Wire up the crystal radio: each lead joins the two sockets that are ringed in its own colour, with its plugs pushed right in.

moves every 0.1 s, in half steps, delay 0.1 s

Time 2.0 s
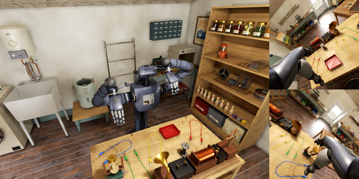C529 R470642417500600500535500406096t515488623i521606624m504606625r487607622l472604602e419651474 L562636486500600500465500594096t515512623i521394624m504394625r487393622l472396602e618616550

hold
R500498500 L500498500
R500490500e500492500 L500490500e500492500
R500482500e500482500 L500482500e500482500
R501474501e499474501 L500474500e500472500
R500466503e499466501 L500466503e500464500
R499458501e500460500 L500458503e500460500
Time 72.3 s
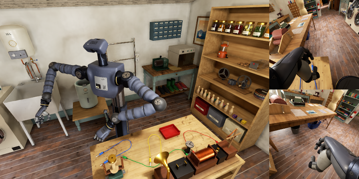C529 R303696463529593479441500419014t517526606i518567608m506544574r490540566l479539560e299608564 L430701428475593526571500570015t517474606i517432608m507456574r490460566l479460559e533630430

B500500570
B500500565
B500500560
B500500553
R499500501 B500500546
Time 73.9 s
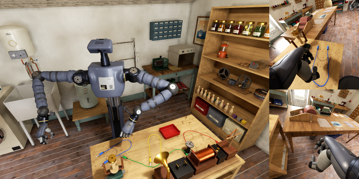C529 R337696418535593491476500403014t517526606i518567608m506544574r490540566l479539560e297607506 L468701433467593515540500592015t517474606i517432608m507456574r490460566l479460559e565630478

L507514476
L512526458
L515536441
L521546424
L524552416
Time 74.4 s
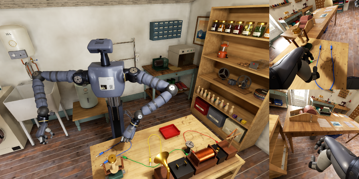C529 R337696418535593491476500403014t517526606i518567608m506544574r490540566l479539560e297607506 L471707425467593515540500591015t517474606i517432608m507456574r490460566l479460559e562631474

L523556423e467496448
L518556435e463496447
L513550456499502499500e470504463
L509540475
L506530489500500500500
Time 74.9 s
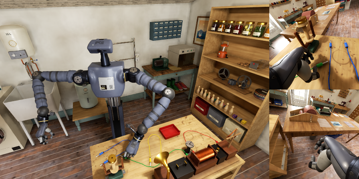C529 R337696418535593491476500403014t517526606i518567608m506544574r490540566l479539560e297607506 L476721406467593515541500591015t517474606i517432608m507456574r490460566l479460559e554631461

L503520497
L499510501
L500502500
hold
hold
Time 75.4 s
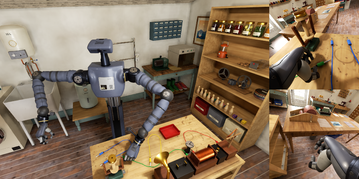C529 R337696418535593491476500403014t517526606i518567608m506544574r490540566l479539560e297607506 L476726404467593515541500591015t517474606i517432608m507456574r490460566l479460559e551633459

L496506501
L490516504
L483526508
L480532508500502500500
L484532507
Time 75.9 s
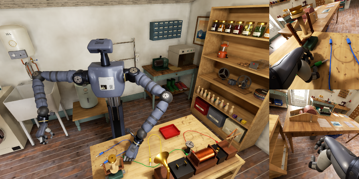C529 R337696418535593491476500403014t517526606i518567608m506544574r490540566l479539560e297607506 L474730406467593515541500591015t517474606i517432608m507456574r490460566l479460559e550637460

L490528504t500496500i500504500
L494520503t500495500i500505500
L499510501i501505500
Li500505500
L500508500i500505500
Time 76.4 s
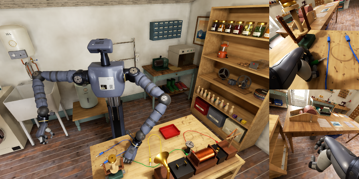C529 R337696418535593491476500403014t517526606i518567608m506544574r490540566l479539560e297607506 L472735406467593515542500591009t517470606i518437608m507456574r490460566l479460559e548642460

Lt500498500i500505500
L501508501500500500500t500497501i501504501
Lt500496501i501504501
Lt500498499i501502499
Lt500492496i501507495m500500498r500500498l500500498
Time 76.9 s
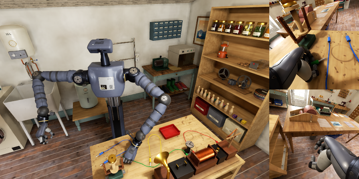C529 R337696418535593491476500403014t517526606i518567608m506544574r490540566l479539560e297607506 L472735406467593515542501591004t518468606i519442608m507456574r490460566l479460559e548643460

Lt501487493i502512492m500500497r500500497
L501506501t501487494i502513493m500500497r500500497l501500497
Lt501486494i503514493m500500497r500500497
Li502514493m500500497r500500497l501499498
L501500501m500500497r500500497l500500498
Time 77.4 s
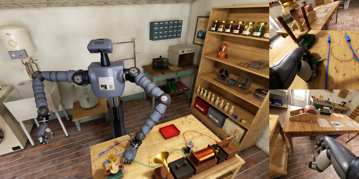C529 R337696418535593491476500403014t517526606i518567608m506544574r490540566l479539560e297607506 L472735406467593515542500591001t518466605i519443607m507456570r490460562l479460556e548643460

L503492503m500500497r500500497l500500498
L506476500500494500500
L511458497500486500500t501490495i502510494m500500497r500499497l500499498
L524444499500478500500t501495497i501506497m500500497l500499498
L540440501500472500500m500500497l500499498
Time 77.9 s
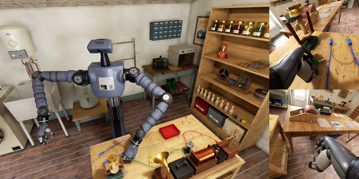C529 R337696418535593491476500403014t517526606i518567608m506544574r490540566l479539560e297607506 L474729406467593513535500594001t518466606i520443608m507456565r490459558l478459553e551643464

L562448507500464500500m500499498r500499499
L580462517500458500500l500499499e547488572
L600478529500454500500t501494497i501508496r500498499e547484580
L613490536500452500500t500492496i501509495e544480586
L620498540500450500500t501491495i502510494e538472583
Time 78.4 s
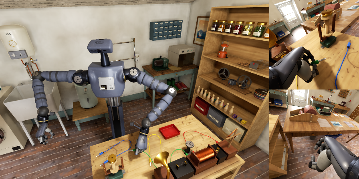C529 R337696418535593491476500403014t517526606i518567608m506544574r490540566l479539560e297607506 L495718410465594499498500600002t518466606i519443608m507455563r490458556l478458551e564640482

L621498542500450500500t501489494i502511493
L620498540500450500500t501490495i502510494
L620500540500450500500t501495497i501506497
L618500542500450500500t501494497i501507497
L620498540500450500500i500506497
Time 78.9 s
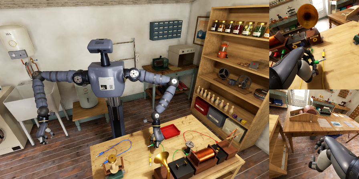C529 R337696418535593491476500403014t517526606i518567608m506544574r490540566l479539560e297607506 L528718420469594483453501588002t518466606i519443608m507455563r490457556l478458551e572630502

L620498540500450500500t501495497
L618498539500450500500
L618498539501450501500
L618498539503450500500
L618500539501450499500
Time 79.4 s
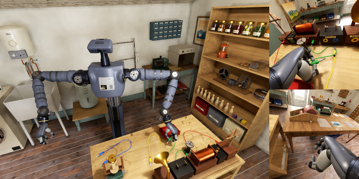C529 R337696418535593491476500403014t517526606i518567608m506544574r490540566l479539560e297607506 L561717431480593471418500557002t518466606i518443608m507455563r490457556l478458551e574618511

L620498535501448499500t500494497i501508496
L620496526500448500500i501507496
L621496516500448500500
L623496506501448499500
L620496498501450499500t501493497i502508496
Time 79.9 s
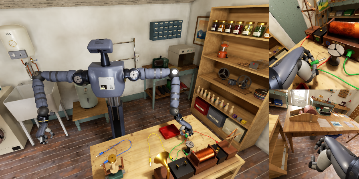C529 R337696418535593491476500403014t517526606i518567608m506544574r490540566l479539560e297607506 L595716438496594465401500511002t518466606i518443608m507455563r490457556l478458551e575614513

L608502491501454499500t501492496i502510495
L591510485501458499500t501490495i502511494
L567522477500464500500t501488494i502512493
L547530471500472500500t501487493i503513492e487556452
L527532471501482499500t502486492i503514491
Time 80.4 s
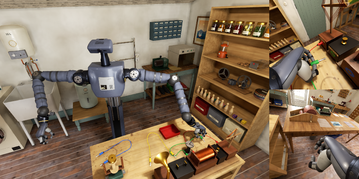C529 R337696418535593491476500403014t517526606i518567608m506544574r490540566l479539560e297607506 L621719434509594466404499472002t518466606i519443608m507455563r490457556l478458551e573625506

L513526473500490497500
L503520483499494499500t502488494i503512493
L502510490t501493497i502508496
L501502496t500495498i501506497
L501500496501500499500
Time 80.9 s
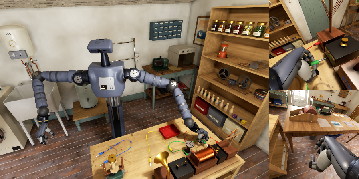C529 R337696418535593491476500403014t517526606i518567608m506544574r490540566l479539560e297607506 L624725429512594467407500464002t518466606i519443608m507455563r490457556l478458551e570634498

hold
L500500497
hold
hold
hold
hold
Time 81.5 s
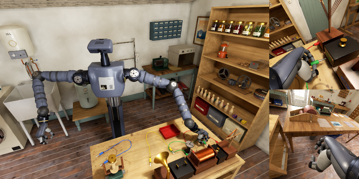C529 R337696418535593491476500403014t517526606i518567608m506544574r490540566l479539560e297607506 L624725428513594468407500464002t518466606i518443608m507455563r490457556l478458551e570635497

L503500497497500500500
L504500493496498499500
L504500487497498500500
L506498483
L506498486
L503500489
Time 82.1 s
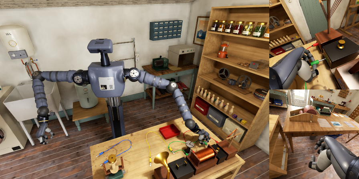C529 R337696418535593491476500403014t517526606i518567608m506544574r490540566l479539560e297607506 L625725426513593466407500464002t518466606i518443608m507455563r490457556l478458551e569637495

L503500494499500499500
hold
hold
hold
hold
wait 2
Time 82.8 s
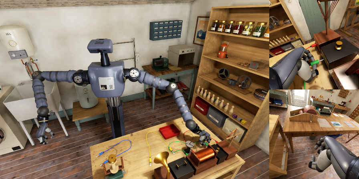C529 R337696418535593491476500403014t517526606i518567608m506544574r490540566l479539560e297607506 L626725424513593465407500464002t518466606i518443608m507455563r490457556l478458551e569638494

hold
L503498494t501490495i502510494
L505498485t502488493i503513492
L506500480t502487493
L505500482t502486493i503514492
L505498479t503483491i504516490
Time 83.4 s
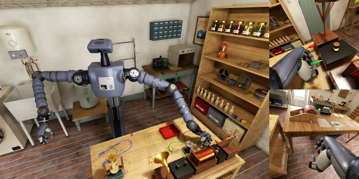C529 R337696418535593491476500403014t517526606i518567608m506544574r490540566l479539560e297607506 L627725422513593466407500464002t517466606i519443607m507455563r490457556l478458551e568639492

L507498476t503481489i504518488
L509498475t504478487i505521486
L509498472t505476484i505523483
L512498466t506474482i506525481
L515500463t507473481i506526479
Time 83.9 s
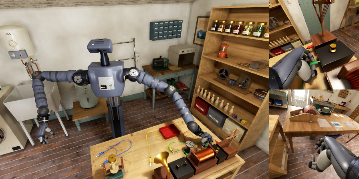C529 R337696419535593491476499403014t517526606i518567608m506544574r490540566l479539560e297607506 L628724420514593466407501463001t513465605i519443608m507455563r490457556l478458551e566642489

R503502494 L513500465
L512500469
L510500476
R504500496 L507500487t508479487i505521484
L506500492t503493497i502509496
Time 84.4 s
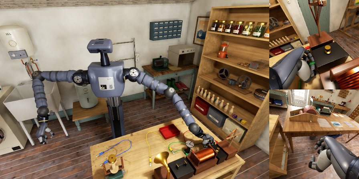C529 R337696419535593491476500403014t517526606i518567608m506544574r490540566l479539560e297607506 L629724416514593466407500463000t511464605i518443608m507455563r490457556l478458551e564643485

R504500496 L503500497t500501500i500499500
L501500501t500502500i500498500
R504500496 L501502507t499503500i499498500
L500502508501500501500t500504500i500497500
L501500507t503508502i499493499m500501505r500502504l501502504
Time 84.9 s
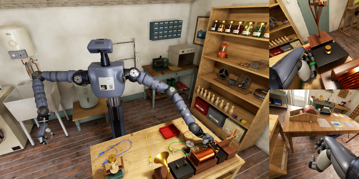C529 R337696418535593491476500403014t517526606i518567608m506544574r490540566l479539560e297607506 L629724416514593465407500464004t511466605i518440609m507455563r490457556l478458551e565642487

R500500500 Lt505507502i499495499m500501506r500501504l500501503
Lt505502500m500500506r500502507l501502505
Lt503498500m500500506l500501503
Lm500501505r500501505l500500503
R499500501 L499500499t501499500r500500502l500500502
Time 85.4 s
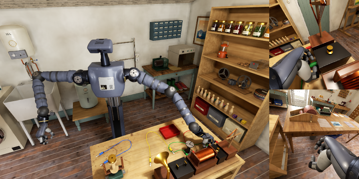C529 R338696418535593491476500403014t517526606i518567608m506544574r490540566l479539560e297607506 L629724417513593466407500463012t516472607i517434608m507456571r490460563l478460556e565642487

L497496500m500500502r500500502
R499500501 L496490504l500500501
L496480513l500500501
L491470522500502500500
L481462532500504500500t500502500i500498500l501501501
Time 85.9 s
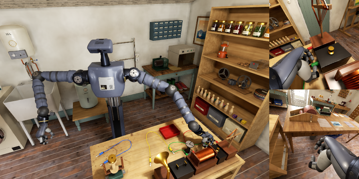C529 R337696418535593491476500403014t517526606i518567608m506544574r490540566l479539560e297607506 L628721419513593466407500463011t517472606i517434608m507456574r490460566l478460558e567640490

L461460540500504500500
L437464544500506500500
L413476542500510500500
L395490532500512503500
L382502516500514503500
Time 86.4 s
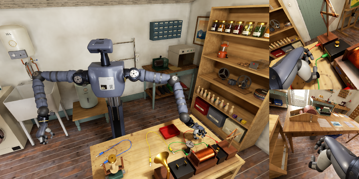C529 R337696418535593491476500403014t517526606i518567608m506544574r490540566l479539560e297607506 L612713430512593465405500469014t517473606i517432608m507456574r490460566l479461559e573626504

L377508502501514501500
L376510489501512501500
L374510479501512501500
L375510477500514500500e491534467
L376508475500514500500
